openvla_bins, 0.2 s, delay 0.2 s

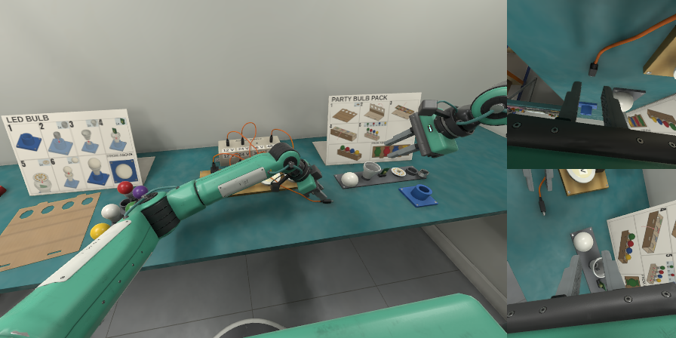R 396 -58 521, -31 30 90, -1 -95 32, 28. L 229 78 620, 68 53 50, -1 -68 73, 28. Base. Camera 538, 0 -74 -68

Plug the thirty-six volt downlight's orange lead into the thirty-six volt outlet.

128 128 128 128 128 128 65 138 139 138 128 132 123 65 128 128 128
